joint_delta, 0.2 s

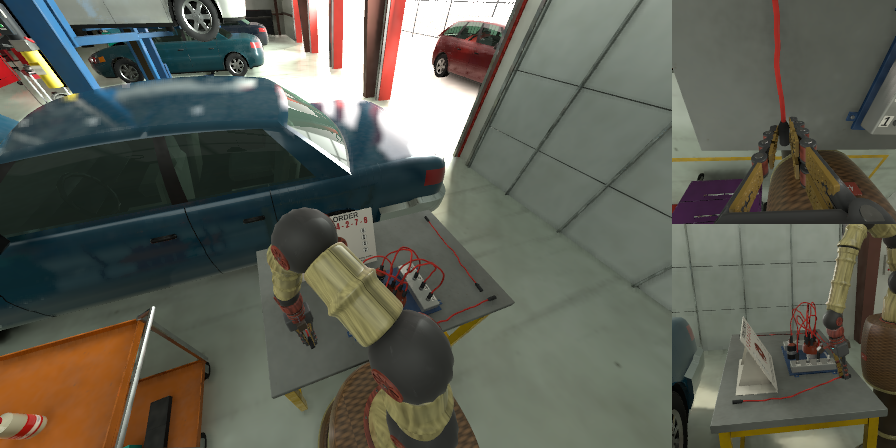R joints -27 21 41 102 0 32 -161, 363 170 72, -26 -13 -96, 15 -98 9, 17. Torso joints 388. Base. Camera 56 169 1013, 66 -23 -71, -32 -95 0

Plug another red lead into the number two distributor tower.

R491448500540508484537483 B500500500
